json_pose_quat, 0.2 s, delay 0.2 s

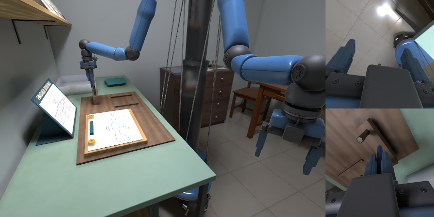R 307 -591 184, 3 4 -100, 56 -83 -2, 11. L 467 553 189, 0 0 -100, 0 -100 0, 94. Base. Camera 921 507 481, -73 -54 -41, -60 80 1
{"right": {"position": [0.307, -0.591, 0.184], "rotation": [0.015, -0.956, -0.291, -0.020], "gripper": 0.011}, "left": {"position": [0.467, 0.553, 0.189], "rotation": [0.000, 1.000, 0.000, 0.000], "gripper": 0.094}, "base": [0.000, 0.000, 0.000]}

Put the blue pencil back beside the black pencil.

{"right": {"position": [0.288, -0.598, 0.175], "rotation": [-0.001, -0.950, -0.311, 0.001], "gripper": 0.000}}
